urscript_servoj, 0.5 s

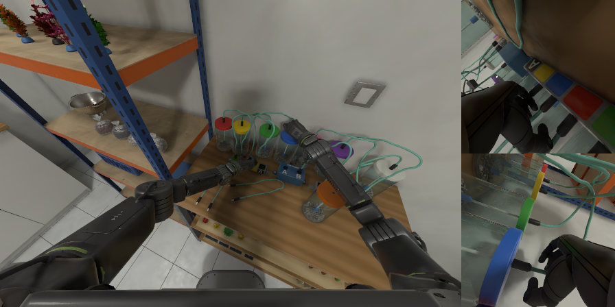R joints 28 37 -27 86 15 -15 -38, 691 -293 219, 86 -40 -33, 48 84 24, 16, tips 14 19 91, 14 59 91, 5 36 62, -8 33 56, -18 33 49. L joints 51 5 -92 46 57 19 -89, 640 -96 73, 97 -24 -9, 25 95 17, 14, tips 14 -19 90, 15 -56 90, 5 -36 62, -8 -34 55, -18 -33 49. Torso joints 855. Base. Head 0 49. Camera 132 1 673, 66 0 -75, 0 -100 0
servoj([0.4833, 0.6468, -0.4715, 1.4968, 0.2564, -0.2682, -0.6638]) # right
rq_move(204) # right
set_thumb([0.014, 0.019, 0.091]) # right
set_index([0.014, 0.059, 0.091]) # right
set_middle([0.005, 0.036, 0.062]) # right
set_ring([-0.008, 0.033, 0.056]) # right
set_little([-0.018, 0.033, 0.049]) # right
servoj([0.8975, 0.0820, -1.6000, 0.8042, 0.9940, 0.3318, -1.5611]) # left
rq_move(210) # left
set_thumb([0.014, -0.019, 0.090]) # left
set_index([0.015, -0.056, 0.090]) # left
set_middle([0.005, -0.036, 0.062]) # left
set_ring([-0.008, -0.034, 0.055]) # left
set_little([-0.018, -0.033, 0.049]) # left
set_torso([0.855])
set_base([0.000, 0.000, 0.0000])
set_head([-0.0012, 0.8489])

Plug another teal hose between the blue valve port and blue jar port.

servoj([0.4398, 0.6430, -0.4395, 1.5542, 0.2327, -0.2971, -0.6568]) # right
set_index([0.014, 0.060, 0.091]) # right
set_middle([0.005, 0.036, 0.063]) # right
set_ring([-0.008, 0.035, 0.057]) # right
servoj([0.8417, 0.1207, -1.5105, 0.8983, 1.0101, 0.2772, -1.6828]) # left
rq_move(185) # left
set_thumb([0.014, -0.018, 0.091]) # left
set_index([0.012, -0.070, 0.093]) # left
set_head([0.0012, 0.8482])
